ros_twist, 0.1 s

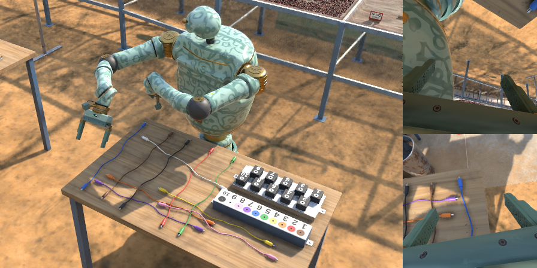R 672 -140 151, 61 17 -77, 27 -96 0, 110. L 227 -146 150, -59 -27 -76, 43 -90 -1, 110. Base. Camera 1551 1135 1341, -62 -49 -61, -64 76 4

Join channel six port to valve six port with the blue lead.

right_twist: {linear: {x: -0.001, y: -0.003, z: -0.087}, angular: {x: 0.00, y: 0.00, z: 0.00}}
right_gripper: {position: 0.110}
left_twist: {linear: {x: -0.003, y: 0.002, z: -0.084}, angular: {x: 0.00, y: 0.00, z: 0.00}}
left_gripper: {position: 0.110}
cmd_vel: {linear: {x: 0.000, y: 0.000}, angular: {z: 0.00}}
